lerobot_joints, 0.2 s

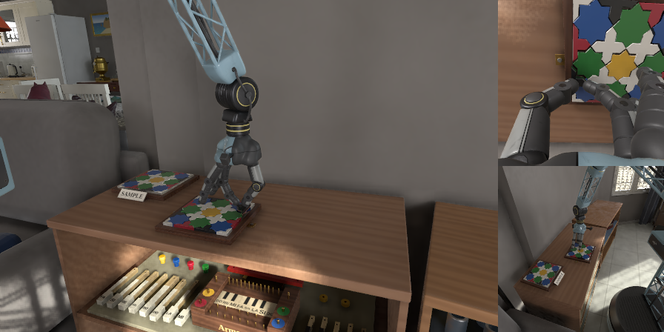R joints 34 49 -8 104 16 28 -123, 559 -419 59, 1 1 -100, 34 94 2, 6, tips 0 -16 176, 30 98 175, 0 13 178, -30 102 174. Torso joints 509. Base. Camera -278 -477 422, 95 4 -31, 3 -100 -4
{"j1.pos": 33.9, "j2.pos": 49.5, "j3.pos": -8.5, "j4.pos": 104.1, "j5.pos": 15.9, "j6.pos": 27.7, "j7.pos": -123.4, "grip.pos": 4, "thumb_x.pos": 0.0, "thumb_y.pos": -15.8, "thumb_z.pos": 176.1, "index_x.pos": 30.3, "index_y.pos": 98.1, "index_z.pos": 175.4, "middle_x.pos": 0.0, "middle_y.pos": 13.4, "middle_z.pos": 178.3, "ring_x.pos": -30.3, "ring_y.pos": 101.6, "ring_z.pos": 174.2, "t1.pos": 509.3, "forward.pos": 0.0, "left.pos": 0.0, "turn_left.pos": 0.0}

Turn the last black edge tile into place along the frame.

{"j1.pos": 34.1, "j2.pos": 50.0, "j3.pos": -8.2, "j4.pos": 104.0, "j5.pos": 16.0, "j6.pos": 27.3, "j7.pos": -123.6, "grip.pos": 0, "thumb_x.pos": 0.0, "thumb_y.pos": -7.3, "thumb_z.pos": 172.4, "index_x.pos": 30.3, "index_y.pos": 98.3, "index_z.pos": 175.2, "middle_x.pos": 0.0, "middle_y.pos": 0.3, "middle_z.pos": 172.5, "ring_x.pos": -30.3, "ring_y.pos": 107.5, "ring_z.pos": 169.9, "t1.pos": 509.3, "forward.pos": 0.1, "left.pos": 0.0, "turn_left.pos": 0.0}
